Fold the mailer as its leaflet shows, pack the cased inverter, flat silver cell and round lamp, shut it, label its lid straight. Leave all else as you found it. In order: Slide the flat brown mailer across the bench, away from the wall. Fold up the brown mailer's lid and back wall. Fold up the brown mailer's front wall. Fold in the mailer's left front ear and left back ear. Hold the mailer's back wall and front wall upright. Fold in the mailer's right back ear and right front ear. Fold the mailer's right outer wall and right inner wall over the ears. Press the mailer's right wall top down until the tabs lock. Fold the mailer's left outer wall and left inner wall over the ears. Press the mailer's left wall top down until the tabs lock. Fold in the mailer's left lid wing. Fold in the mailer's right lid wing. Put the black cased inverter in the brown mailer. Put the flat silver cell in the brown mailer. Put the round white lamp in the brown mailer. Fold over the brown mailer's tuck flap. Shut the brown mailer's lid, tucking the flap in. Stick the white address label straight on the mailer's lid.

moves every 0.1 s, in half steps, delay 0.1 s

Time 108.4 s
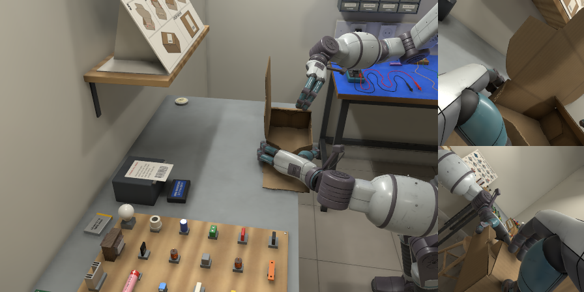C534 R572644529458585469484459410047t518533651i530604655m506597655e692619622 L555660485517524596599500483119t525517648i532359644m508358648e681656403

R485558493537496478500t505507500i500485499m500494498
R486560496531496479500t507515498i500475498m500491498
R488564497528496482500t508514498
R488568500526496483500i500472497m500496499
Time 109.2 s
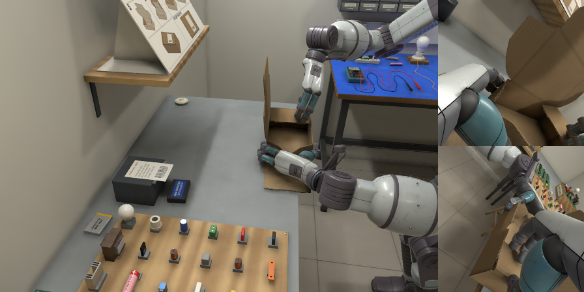C534 R571647528473596507479501402039t514539648i530609655m506589652e672618620 L555661485515524596599501484119t526518648i533359645m508359648e682656403

Rt507516496 L496506502499502497500
hold
L497508501
hold
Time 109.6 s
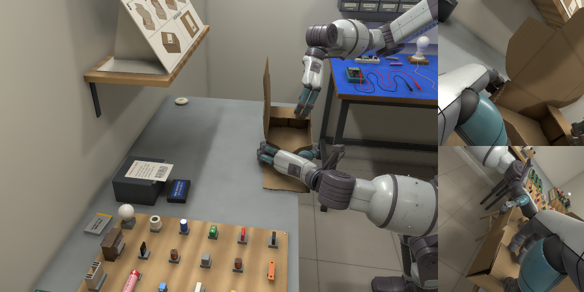C534 R571646529472596502480496402040t517535651i531604654m506587652e674617622 L554660485516524596599501484119t524519648i531360645m507360648e682656403

hold
R494518499512498496500t506515496i499479498m500501500
R490520494527496491500t505503500i499485499m500505501
R487520490533496487500t504487502i499493500m500511502
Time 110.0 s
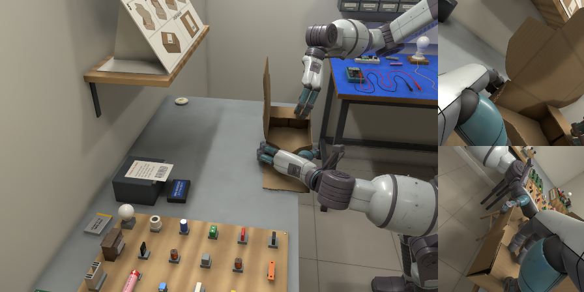C534 R571646529473596507481502402040t518535651i531603655m506588652e668617620 L554660485516524596599501484119t524518648i531360645m507359648e682656403

R488518493532496489500t503482502i499498500m500512502
R492518502523496493500t502482502
R497520510512498496500t502482501
R500518512507500497500
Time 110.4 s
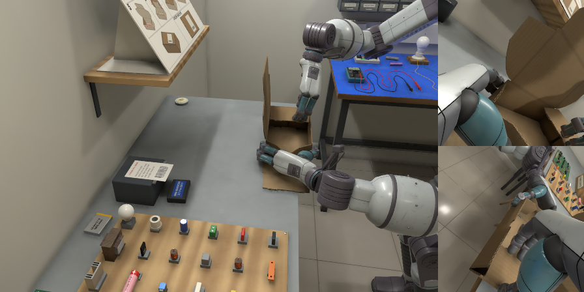C534 R569647528478595524484521404059t521520653i530600654m506599654e659617616 L554660485516524596599501484119t525519648i531360645m507359648e682656403

R502514508505500499500t500499500
Rt499503500i500498500
R500508504503500499500t499504500i500497500
R500508504i501496500
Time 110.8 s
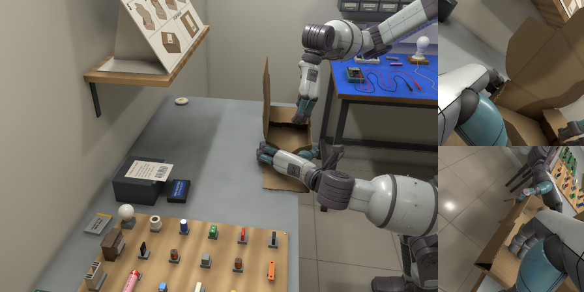C534 R569649529479594527484524404068t521513653i529603654m506600654e659617616 L554660485516524596599501484119t525519648i531360645m507359648e682656403

Rt500502500
R500510504500500500500i501499500m500499500
R502516508489500503500t500503500i500498500
R504522512478500505500t500508500i500494500m500497500
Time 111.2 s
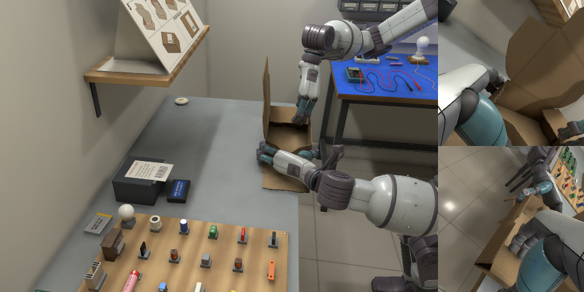C534 R569649529479594527484524404066t521515653i530603654m506600654e659617616 L554660485516524596599501484119t525519648i531360645m507359648e682656403

R504526512474502505500t501518498i500488499m500494499
R501530510475502503500t501520497i500486499m500492499
R499532506481500500500t502522495i501482498m500491498
R496536502489500498500t502522495i500481498m500491499
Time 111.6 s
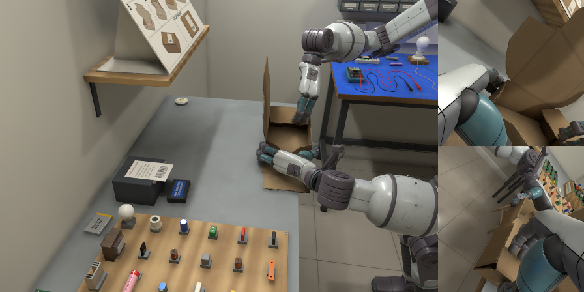C534 R570652530476597509483505402051t522527652i529599654m506597654e669617620 L554660485516524596599501484119t525518648i531360645m507359648e682656403

R496538502505500496500t502524495i500479497m500488499
R497542505519500495500t502524494i500479497
R498546508526500492500t502522495i501482497m501490499
R499550513526502492500t502524495i501482498
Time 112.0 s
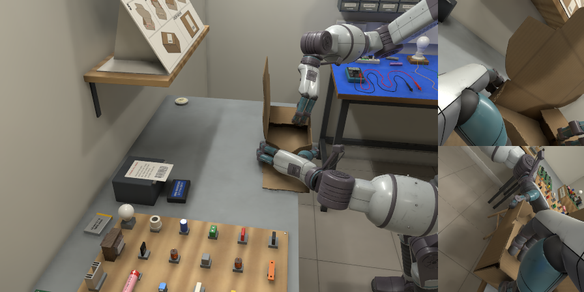C534 R570653529475597506483502401047t521527652i528596654m505594653e670618620 L554660485516524596599501483119t525518648i531359644m507358648e681656403

R500552516526502492500
R500554519524502491500t502527493i501481497m501491500
R499554521
hold
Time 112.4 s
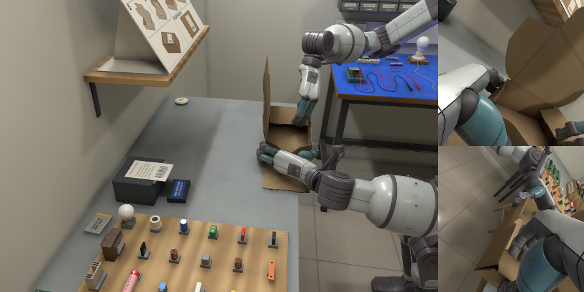C534 R570653529476596513483509402048t522526653i528595653m505593652e667618619 L554660485516524596599501483119t525517648i531358644m508358647e681656403

hold
R500534519499500502500t502523495i501484499m501492501 Lt497476505i499514505m498513503
R504516516478500510500t501519496i501487499m501493501
R503506514465502511500t501515497i501488499m501494501
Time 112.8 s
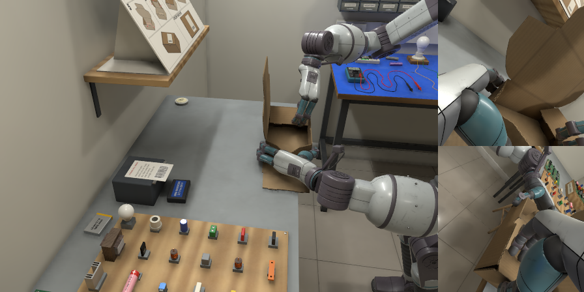C534 R570653529473596507483502401047t521527652i528596654m505594653e674617621 L554660485516524596599501483119t526518648i532359644m508358648e682656403

R499498509462502509500t501508499i501491500m501496500e564500511
R500490504458500507500t501501500i500496500m500501500e560504501
R499490502458500507500t500497500i499505500m499505500e554510495
R498494499471500506500m499505500e534508495
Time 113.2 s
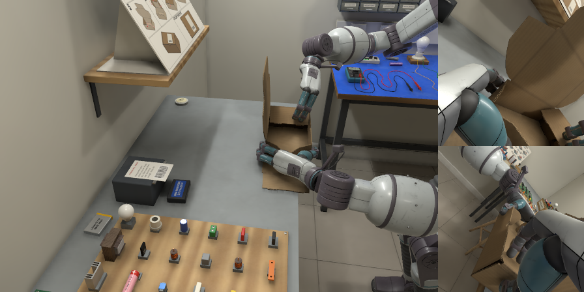C534 R570652530468593482483476404041t521529652i529590654m506590653e684617623 L554660485516524596599501483119t525518648i532359645m508359648e682656403

R498502499i499504500m500502500
Ri500499500m500499500
Rm500498500
Rt501500501i502499501m501500501 Lt498481504i499510504m499508502
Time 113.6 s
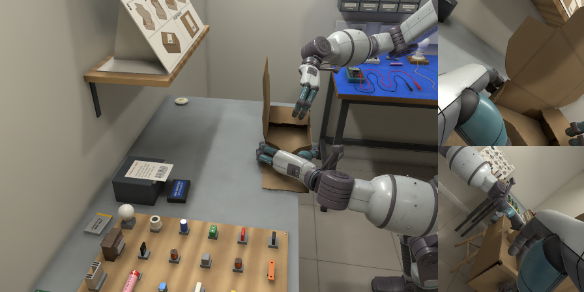C534 R570651530465589471484463408050t521524652i528595654m505594653e688618623 L554660485516524596599501484119t524518648i531359645m507359648e682656403

R499504497503500499500i502501501m501502501 L502504501t499494502i500503502m500503501
R498504496507500500500t501504500i501498500m501501501 L502502501t500501500i500500499m500500499
R498504496510500499500t501509499i500495499m500498500 L502498501i500500499m500500499
R499506497511502497500t501512498i500493499m500497499 L502496501t500500499i500500499m500499499
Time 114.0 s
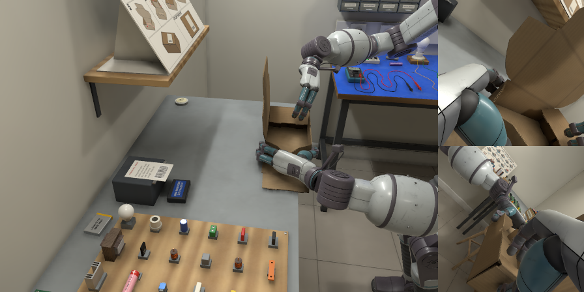C534 R569651530465590474484467407051t522523653i530594655m506594654e687618623 L554660485516524596599500484119t524520648i531358644m507358647e682656403

Rt500499500i500499500m500499500 Lt498500499i500499499m500499499
Lt500501499i500498499m500498499
Rt499493501 Lt498501500i500498499
Rt499497500 Lt498500500m500499499
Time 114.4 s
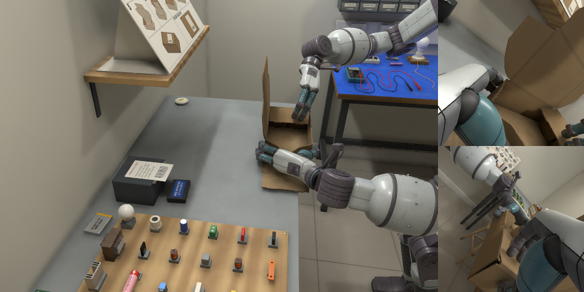C534 R569651530466591477483470406049t522524653i530593654m506593654e686617623 L554659485516524596599500484119t523522646i531355642m507355646e682656402

Rt500499500
hold
R500504500t500501500 Lt502499500m500501500
R503506499i500501501 L502504501t503499500i501501500
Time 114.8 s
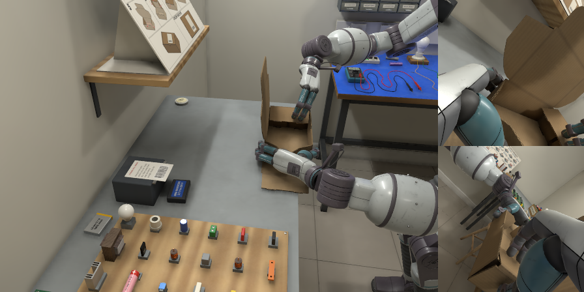C534 R569651530466591477483470406050t521522653i530593654m506593654e686617623 L554659485516524596599500484119t521522646i531355642m507355645e682656402

R503506499 Lt505499500
Lt504499500
Ri500499500 L500502500i500501500m500501501
hold
R499502497503498499500t500501500i500498499m500499500 Lt501499501
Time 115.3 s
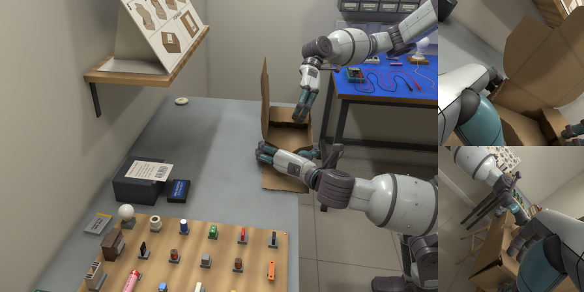C534 R570652530466591477483470406050t521523653i530594655m506593654e686618623 L554660485516524596599500484119t525522646i532355641m507355645e682656403

R497502489508498498500 Li500501501
R495502485516498496500m499500500
R494508487522498490500m500501500 Lt500498501
R495512492526498488500t500501500m500498500
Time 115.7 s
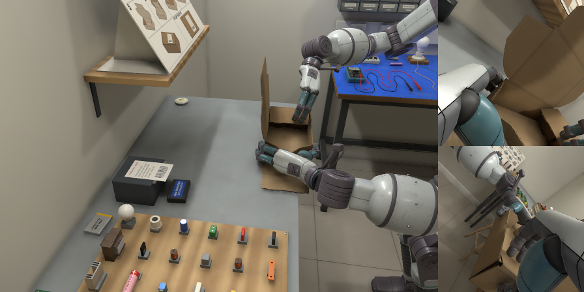C534 R569652528467593482484476404050t521522653i530593654m506592654e682618622 L554660485516524596599500484119t526523646i532355642m507356646e682656402

R497518498529500487500t501509499i500495500 Li500502501
R497516501527500491500t501510499i500494500m500497500 Lt500498501
R500510500518500494500t500506500i500497500
Rt500505500i500496500m500497500
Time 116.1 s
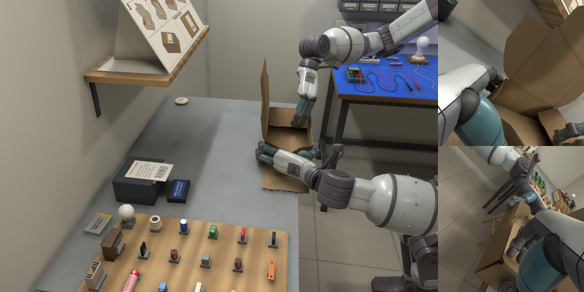C534 R569655528475597500483496402043t522527653i530589654m506590654e672618620 L554660485516524596599500484119t525522646i532356642m507356646e682656403

Rt500505499i500495499 Lt499498501
Rt500507499m500496500
Rt500509499i500494499 Lt499498501i499502501
R500500500t500507499m500497499
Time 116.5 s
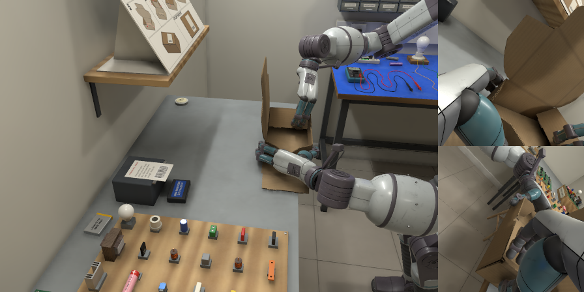C534 R569656528476597503483499401036t521530653i530586654m506587654e671618620 L554660485516524596599500484119t525522646i532356642m507356646e682656402

Rt500504500i500497500 Lt500497501
Rt500502500i500499500m500499500
Lm500501500
R499504502503500499500t500501500
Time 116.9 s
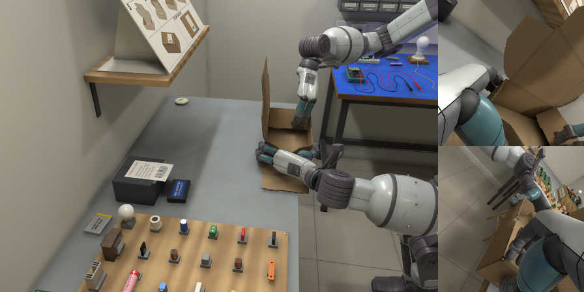C534 R569656528476597503483499401033t521531653i530584654m506584653e671618620 L554660485516524596599500484119t525521647i531356642m507356646e682656402

R498510503513500498500t500501500
R499516506521500496500t501500500i500502500m500498500 Lt500498500i500501500
R500516504521500496500t501507499i500497500
R501512505516500496500t500506499i500497500m500499500 Lt499499500
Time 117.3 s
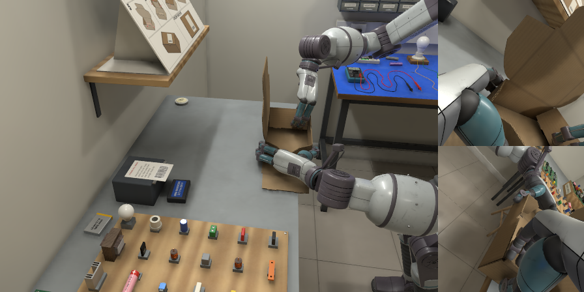C534 R569657529477597510483506402033t521531653i530585654m506584654e669618619 L554660485516524596599500484119t525521647i531356642m507356646e682656402

R501508505514500497500
R500504504510500499500t500503500i500497500m500499500
Rt500502500 Lt499500500
Rt500502500 Li500500501
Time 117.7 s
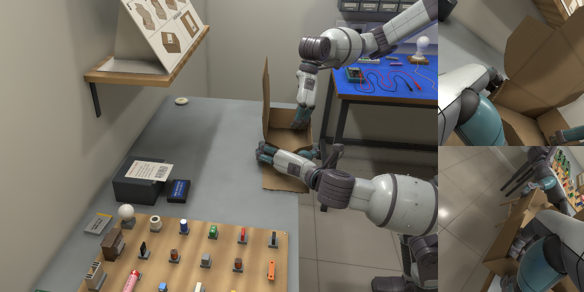C534 R569659530479596520483516403025t522537652i530583654m506583654e665618618 L554660485516524596599500484119t524521646i531357642m507356646e682656403

Rt500503500i500496500m500498500
Ri500496499
Rt500504499i500495499m500498500 Lt499502498i500497497m499497497
Rt500505499i500494499m500497500 Lt500510492i499489491m499492493
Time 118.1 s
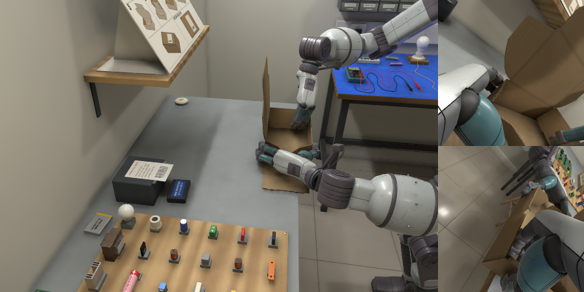C534 R569659531479596520483517403023t522539653i530582655m506581654e665618618 L554660485516524596599500484119t524521646i531356643m507356646e682656403

Ri500495499 Lt497511491i499486489m499490492
Rt500503499i500496499m500499500 Lt497512493i499490493m499493495
Rt500501500i500498500 Lt499513494i499497498
Rm500501500 Li500501502
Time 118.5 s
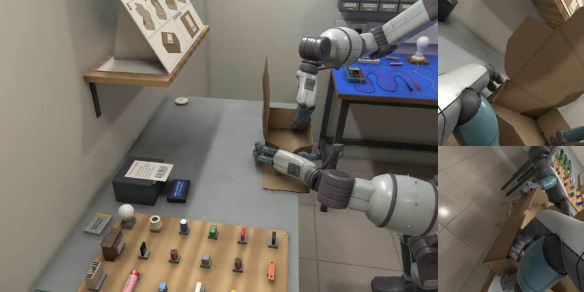C534 R569659531479596520483517403021t522539653i530581655m506579654e665618618 L554660485516524596599500484119t518528642i530343633m506347638e682656402

Rt501500500i500499500 L497500489t502502498i500502502
L495500466i500503503
L492496439i500503503
Rt500499500i500499500 L492490420
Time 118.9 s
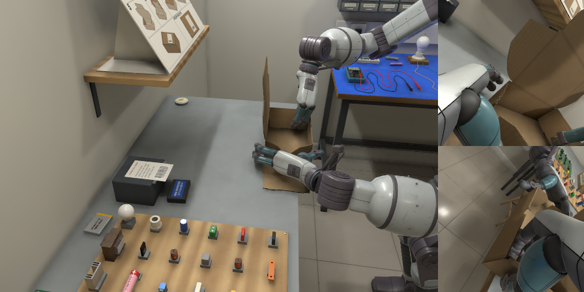C534 R569659531479596520483517403023t522537653i530581655m506580654e665618618 L553660480516525596599500484119t522537637i530345635m506346638e682655399

L493484419499502502500
L498480438497504505500
L503480457493506508500t500497503i500503503m500503503
L507480469490508513500t500495504i500505504m500505504
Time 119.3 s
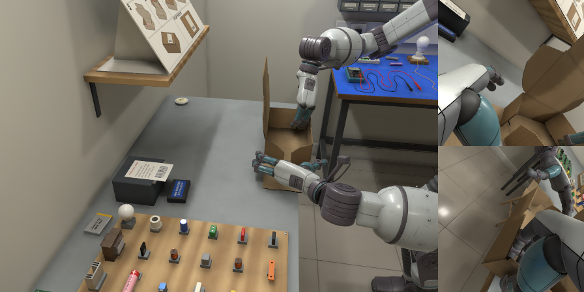C534 R569659530479596520483517403024t522536653i530581655m506580654e665618618 L552657467516526595598501483119t522538636i530347637m506346638e681653392

L511478474486510515500i500505505m500505505
L516476482483514520500t500497502i500506504m500505504
L518476485482514522500i500505504m500505504
L517478492482512522500t500499501i500506504m500506504
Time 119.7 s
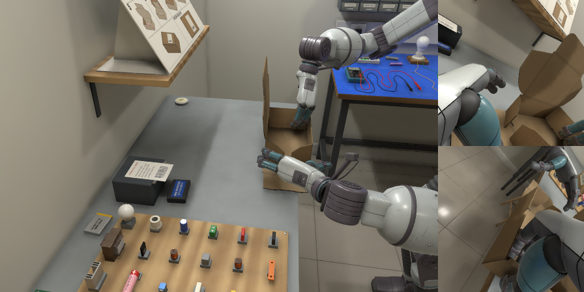C534 R569659531479596520483517403024t522536653i530581655m506580654e665618618 L555653461520537591596510475119t522533640i530352642m506352643e680650384

L515482498485510517500t500499501i500505504m500505504
L511486502489510514500i500505504m500505504
L507490504490508513500t500498500i500505503m500505503
L505488508490506513500t500496502i500506504m500506504
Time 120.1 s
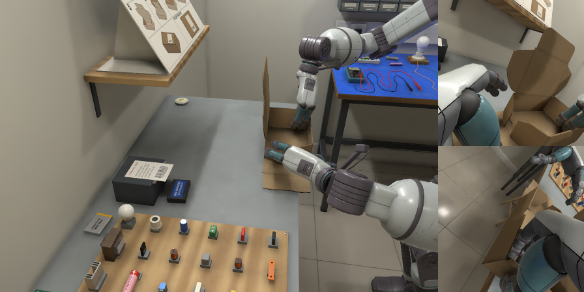C534 R569659531479596520483517403024t522536653i530581655m506580654e665618618 L558649460521549585592519466119t522531642i530359647m506358648e679648379

L506486513487506513500t500495503i500506504m500506503e493498496
L506484518485508517500t500495503i500506503m500505503
L506480525482510522500t500495503i500507503m500505503
L505478534480510525500t500496503i500507503m500505503
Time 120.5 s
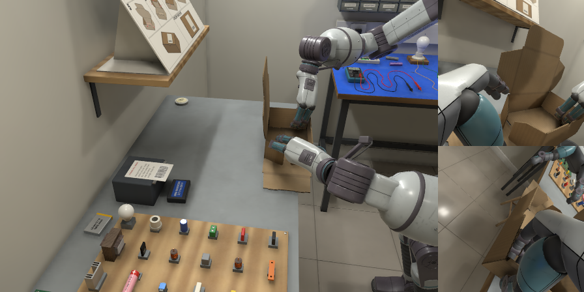C534 R569659531479596520483517403025t522536653i530581655m506580654e665618618 L559647462519559579588525460119t522526645i530366652m506365652e677647378

L505476543477510526500t500496503i500504502m500505502
L502476550476508528500t500496503i500504502m500506501
L500476554476508528500t500494503i500503501m500505500
L498478557478508529500t500494503i500505500m500504499
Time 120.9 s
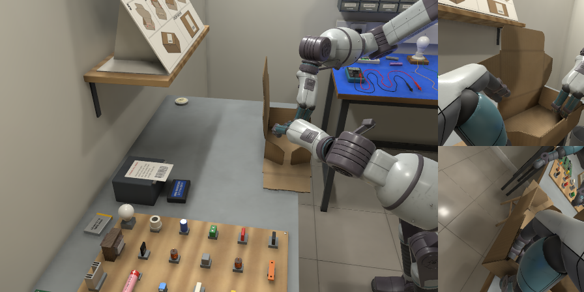C534 R569659531479596520483517403025t522536653i530581655m506580654e665618618 L560643470512573567580533449119t522521648i530372654m506371655e672647376

L497478559478508529500t500493503i500504500m500504500
L496480561479506527500t500494502i500504500m500505500e461508530
L498480562477508526500t500495502i500504500m500506500e458510535
L497480563478508524500i500505500m500505500
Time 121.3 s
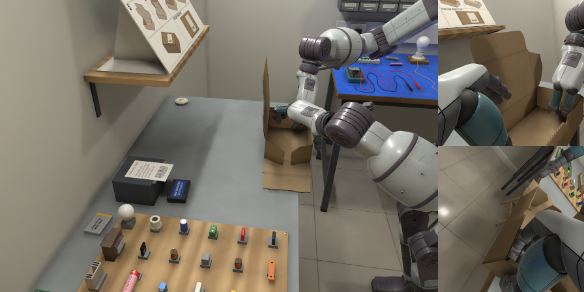C534 R569659531479596520483517403025t522536653i530581655m506580654e665618618 L558639481499585553570539439116t522514652i530378655m506377654e664647380

L494480564478510524500t500495501m500505500
L495482562478514521500t500493501i500504500m500505500
L495484562477516519500i500504500m500505500
L493486561475518518500t500495500i500504500m500505500
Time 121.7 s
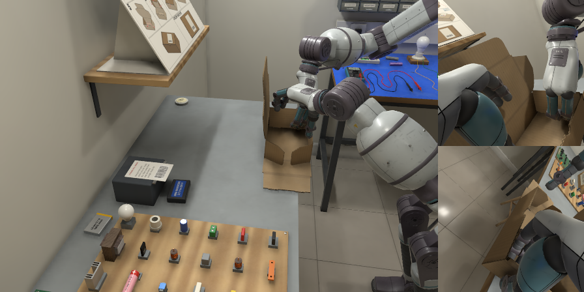C534 R569659531479596520483517403025t522536653i530581655m506580654e665618618 L557636494488591539558538428103t522507653i529383655m506384654e653648387

L492488559475522515500t500496500i500504500m500505500
L492488556473524509500t500496500i500504500m500505500
L492492551475526503500t500496500i500504500m500505500
L494494545476528502500t500497500i500504500m500505500e412470540
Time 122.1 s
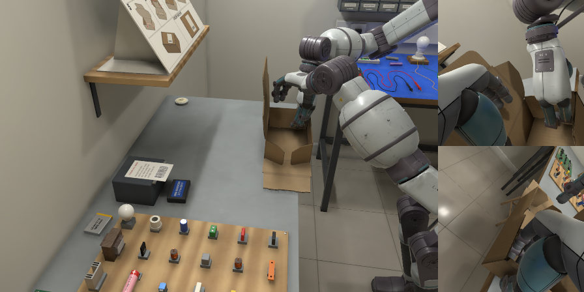C534 R569659531479596520483517403025t522536653i530581655m506580654e665618618 L555633505483596524543529414092t522501654i529388655m506390654e635645393

L494496541476528497500t499497500i500504500m500505500
L496498537475528494500t499497500i500504500m500505500
L495500532476528493500t500497500i500504500m500505500
L494502529477528491500t500497500i500505500m500505500
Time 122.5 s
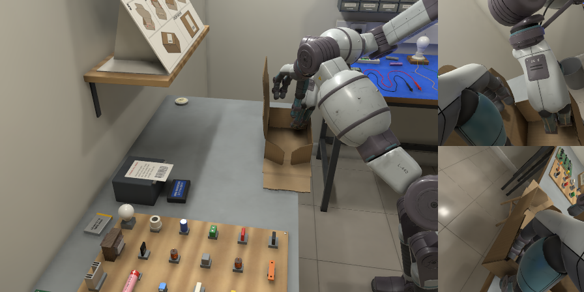C534 R569659531479596521483517403025t522536653i530581655m506580654e665618618 L554633514487599509525512404082t521497654i529393655m506396654e617638401

L496504530477528491500t500497500i501505500m500505500
L496508533476528490500t500497500i501505500m500505500
L498512538477528491500t500497500i500505500m500505500
L499516544478528494500t500496500i500505500m500505500
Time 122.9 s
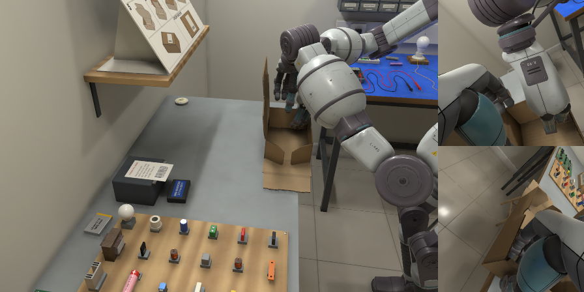C534 R569659531479596521483517403025t522536653i530581655m506580654e665618618 L554634519494600494505494400073t521494654i530399655m506402654e603631410

L502524550480524495500i500505500m500505500
L503530556484518495500t500496500i500505500m499505500e463468550
L506530548490512497500t500496500i500505500m499505500e467468527
L502516524t500496500i500505500m500505500e480480506
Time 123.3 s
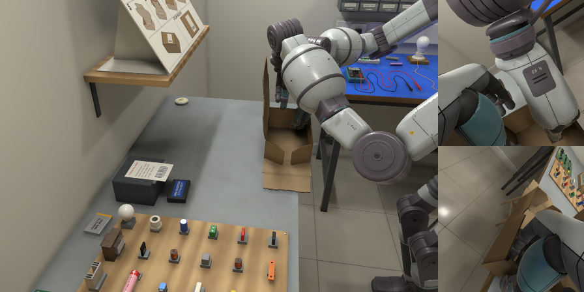C534 R569659531479596520483517403025t522536653i530581655m506580654e665618618 L554640530496598480486479403062t521489654i530406655m506409654e592622424

Lt500495500i500505500m500505500
L501500498t500495500i500505500m500505500
Lt500494500i500505500m500505500
Lt500494500i500505500m500505500
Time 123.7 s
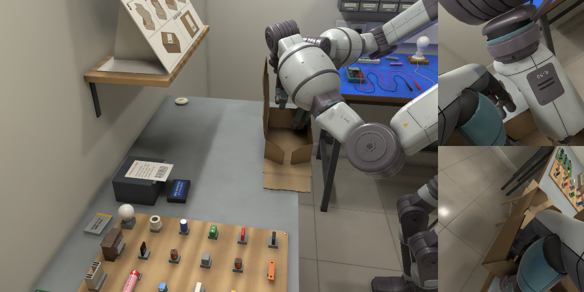C534 R569659531479596520483517403025t522535653i530581655m506580654e665618618 L554641532496598479485479404051t521485654i530411655m506414654e591621423

L499500502t500494500i500505500m500505500
L499498502t500493500i500505500m500505500
Lt500493500i500506500m500505500
Lt500493500i500506500m500505500
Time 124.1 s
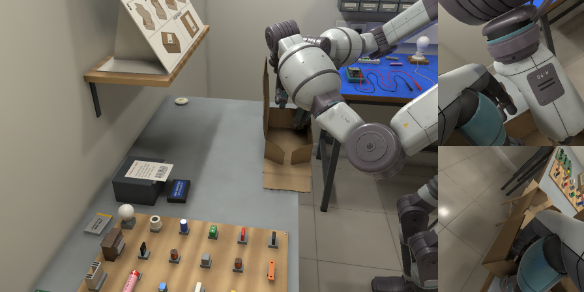C534 R569659531479596520483517403025t522535653i530581655m506580654e665618618 L554641532496598479485479403038t521478654i530418655m506420654e591621424

Lt500493500i500506500m500505500
Lt500493500i500506500m500505500
Lt500493500i500506500m500505500
Lt500493500i500506500m500505500
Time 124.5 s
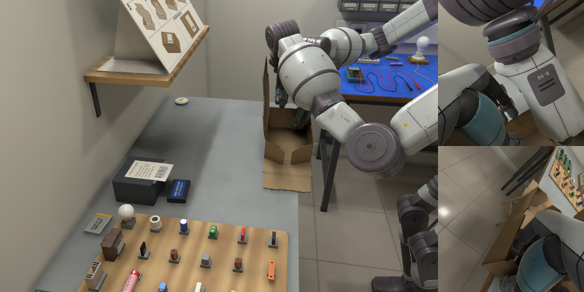C534 R569659531479596520483517403025t522535653i530581655m506580654e665618618 L554641532496598479485479403023t522469654i530425655m506426655e591621424

Lt500493500i500506500m500505500
Lt500493500i500506500m500505500
Lt500493500i500506500m500505500
Lt500497500i500494500m500494500
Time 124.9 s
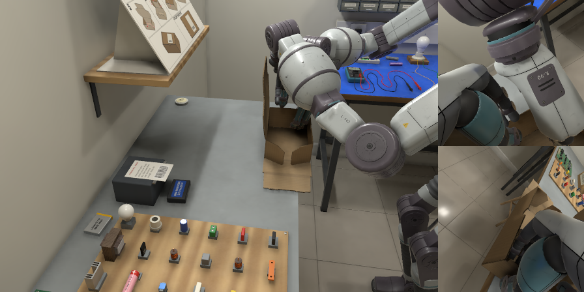C534 R569659531479596520483517403025t522535653i530581655m506580654e665618618 L554641532496598479485479403008t522461654i530432655m506432655e591621424

Lt500503499i500489499m500489499
Lt500508499i500484500m500487499
Lt500509500i500488500m500488500
hold
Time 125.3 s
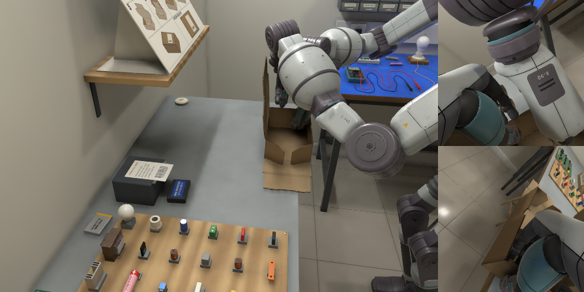C534 R569659531479596520483517403025t522535653i530581655m506580654e665618618 L554641532496598479485479403016t522461653i530424655m506424654e591621424

hold
Li500499500
hold
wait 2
Lt500496500i500503500m500502500
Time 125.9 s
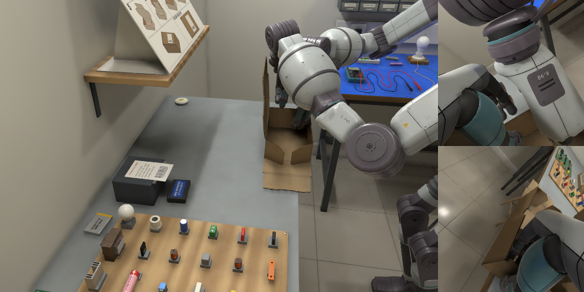C534 R569659531479596520483517403025t522535653i530581655m506580654e665618618 L554641532496598479485479403030t522467654i530417655m506417654e591621424

Lt500493500i500506500m500505500
Li500506500
Lt500494500i500506500m500505500
Lt500495500i500506500m500505500
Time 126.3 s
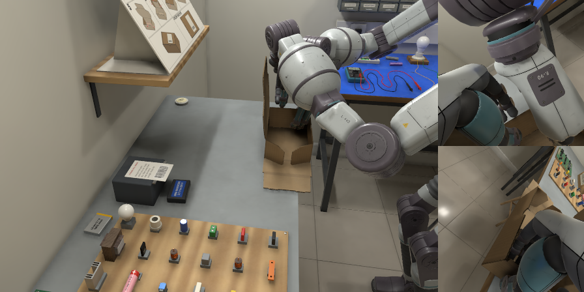C534 R569659531479596520483517403025t522535653i530581655m506580654e665618618 L554641532496598479485479403019t522461654i530422655m506421654e591621424

Lt500495500i500506500m500505500
Lt499495500i500507500m500505500
Lt499495500i500507500m500505500
Lt500495499i500507499m500505500
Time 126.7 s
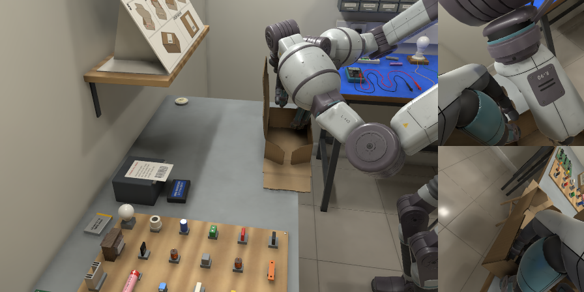C534 R569659531479596520483517403025t522535653i530581655m506580654e665618618 L554641532496598479485479403006t521455654i530430655m506427654e591621424

Lt500494499m500505500
Lt500495500m500505500
Lt500500499m500501500
Lt501493497i500507498m500502498
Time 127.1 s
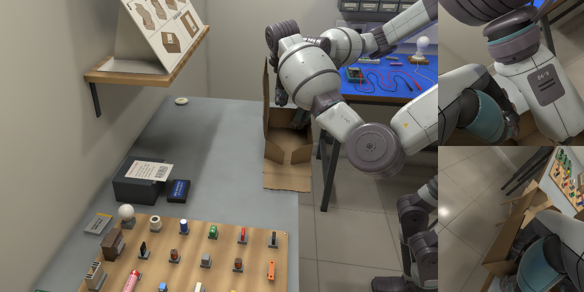C534 R569659531479596520483517403025t522535653i530581655m506580654e665618618 L554641532496598479485479403000t521450654i530434655m506433655e591621424

Lt500496498i500504499m500501499
Lt502485495i499510496m500505498
L500502500t501493498i499505498m500502500
L502508501t501498500i500502499m500500501
